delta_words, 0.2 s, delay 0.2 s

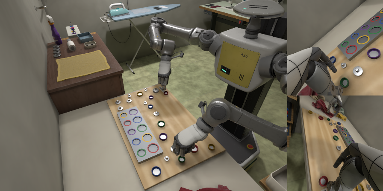R 95 629 877, 0 100 0, -33 0 -94, 24, tips 14 23 134, 17 79 135, 7 47 80, -10 44 72. L 121 633 417, 0 100 0, 95 0 30, 24, tips 14 -23 134, 17 -78 136, 7 -47 80, -11 -44 71. Base. Camera 713, -4 62 78, 100 7 0

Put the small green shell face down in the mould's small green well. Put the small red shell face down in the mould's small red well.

R right 3 down 12 away 5 ccw 2 open 1t500500500i500500500m500500500r500500499 L left 5 down 7 near 2 cw 1 close 1t500500500i500500500m500500501r500500500 B500500500
